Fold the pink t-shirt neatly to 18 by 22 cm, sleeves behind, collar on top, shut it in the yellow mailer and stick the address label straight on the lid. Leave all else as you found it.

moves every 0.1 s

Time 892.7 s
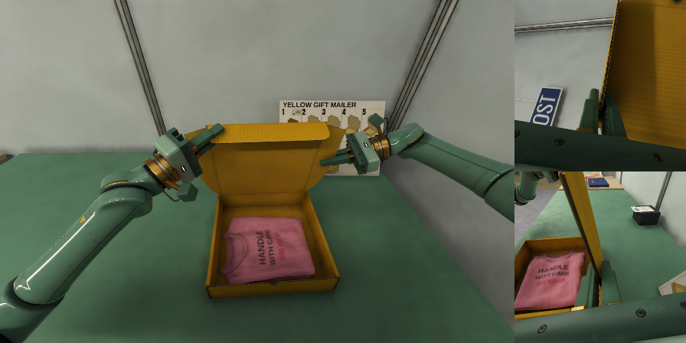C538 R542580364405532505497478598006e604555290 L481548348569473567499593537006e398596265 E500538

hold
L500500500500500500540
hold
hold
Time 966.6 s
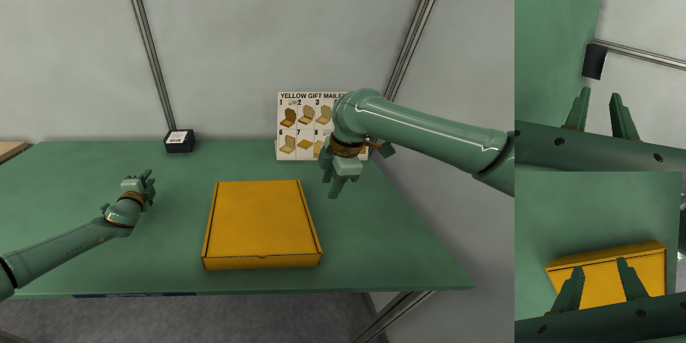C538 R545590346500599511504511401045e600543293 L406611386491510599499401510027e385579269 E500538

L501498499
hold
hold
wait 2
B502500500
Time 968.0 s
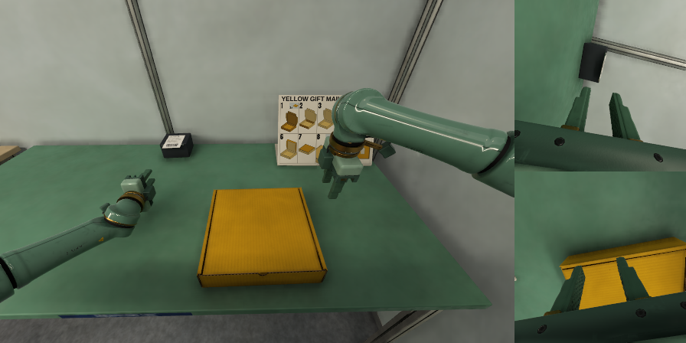C538 R545590346500599511504511401045e600543292 L406611386491510599499401510027e385579267 E500538

B522500501
B523500501
B524500500
B524500500
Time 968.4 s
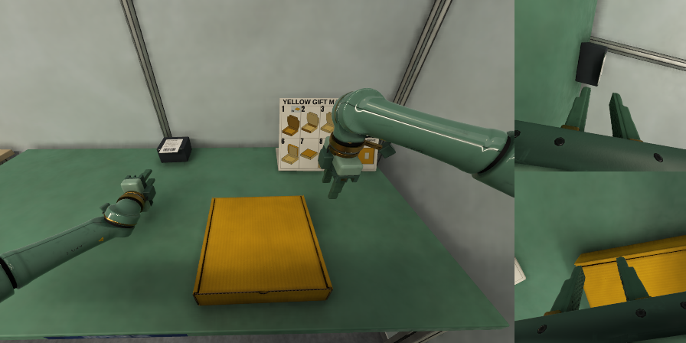C538 R545590346500599511504511401045e600543291 L406611386491510599499401510027e385579267 E500538

B524500500
B524500500
B523500500
B522500500
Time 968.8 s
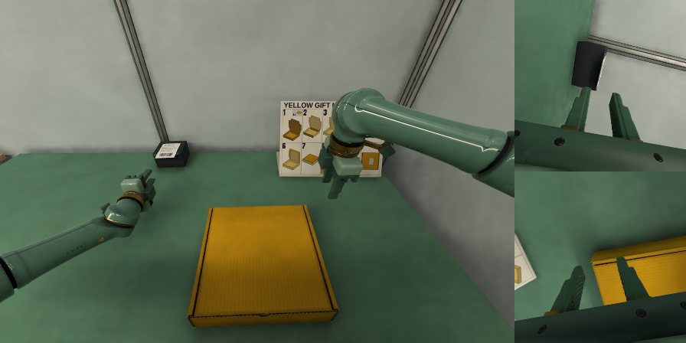C538 R545590346500599511504511401045e600543291 L406611386491510599499401510027e385579267 E500538

B521500500
B520500500
B518500501
B515500501
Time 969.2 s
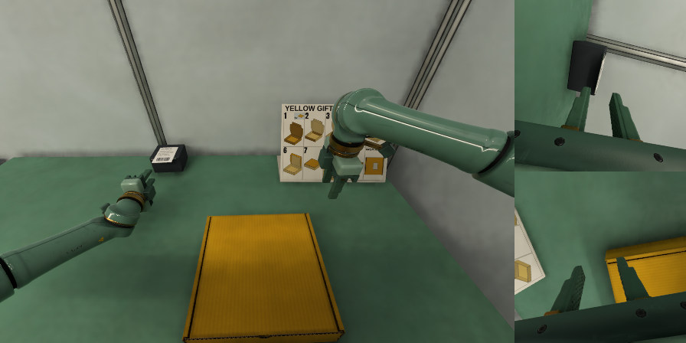C538 R545590346500599511504511401045e600543292 L406611386491510599499401510027e385579268 E500538

B513500500
B511500500
B508500500
B505500500
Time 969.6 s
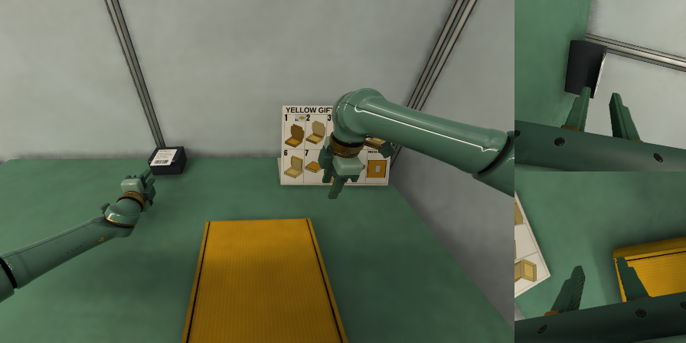C538 R545590346500599511504511401045e600543292 L406611386491510599499401510027e385579268 E500538

hold
hold
hold
hold
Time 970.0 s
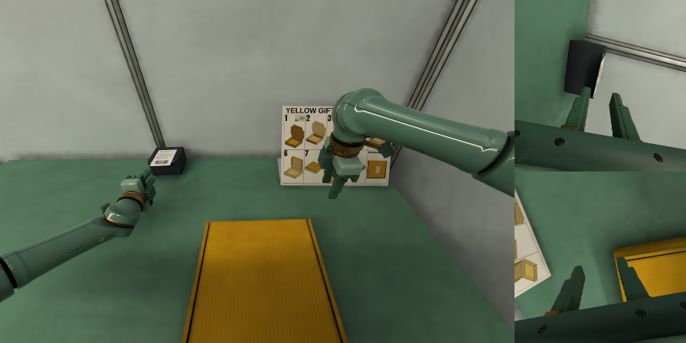C538 R545590346500599511504511401045e600543293 L406611386491510599499401510027e385579269 E500538

L500500504
L501501510500500500497
L502502515501501500500
L501503518
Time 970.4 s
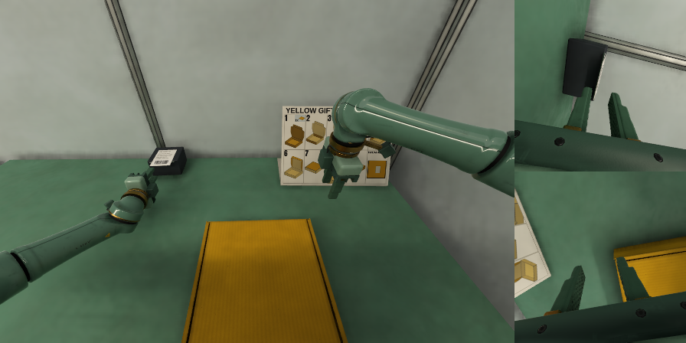C538 R545590346500599511504511401045e600543293 L407612391492509599499400509024e388580272 E500538

L500502520
L500501521
L500502520500501500500
L500501521501501500495
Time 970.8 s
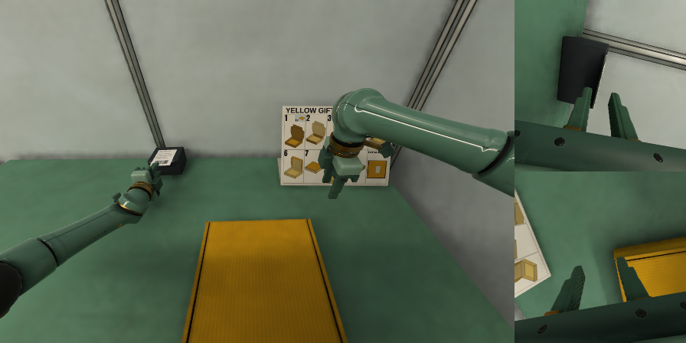C538 R545590346500599511504511401045e600543293 L407612400493509599499400509024e396581278 E500538

L499502521
L499501520
L498501515
L498500510
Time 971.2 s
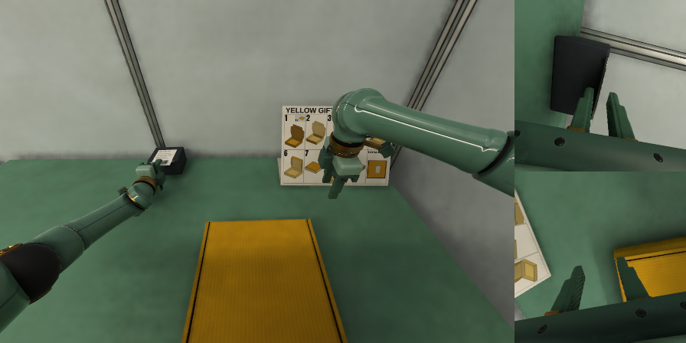C538 R545590346500599511504511401045e600543293 L406613408493508599499400508019e406580286 E500538

L499500505
hold
hold
L500499500500500500481
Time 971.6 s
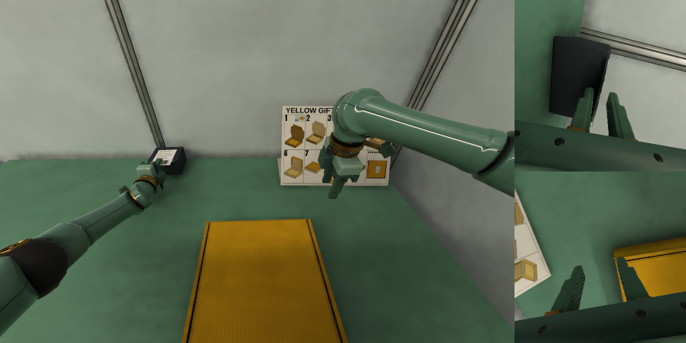C538 R545590346500599511504511401045e600543293 L406613409493509599499400508019e409580288 E500538

hold
hold
hold
hold
hold
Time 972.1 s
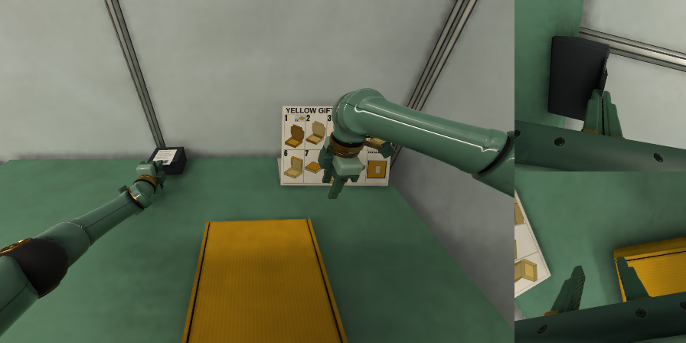C538 R545590346500599511504511401045e600543293 L406613409493508599499400508000e409579288 E500538

L500500499499500500500
L500498500497500500500
L500496500496499500500
L499494501497499500500
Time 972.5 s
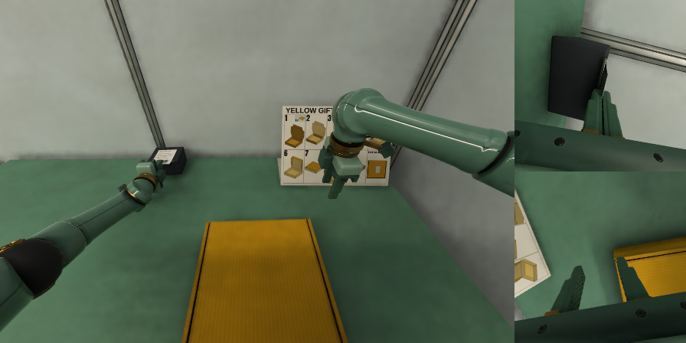C538 R545590346500599511504511401045e600543293 L406612409493512599499401512000e407579287 E500538

L499494501497500500500
L500493502496500500500
L500493502496500500500
L500494501496500500500
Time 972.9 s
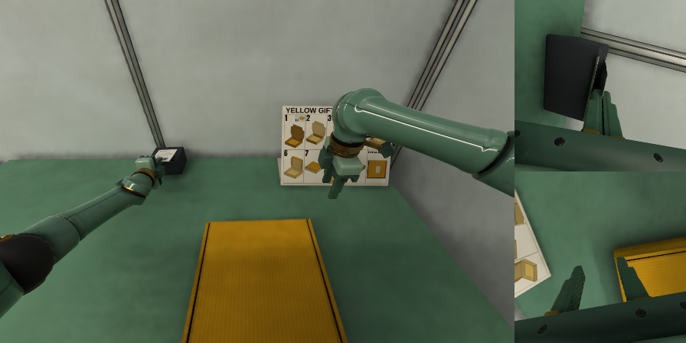C538 R545590346500599511504511401045e600543293 L406610410493517598499402517000e405576287 E500538

L500494501496500499500
L501495501495500499500
L500495501495500500500
L500495501495500500500
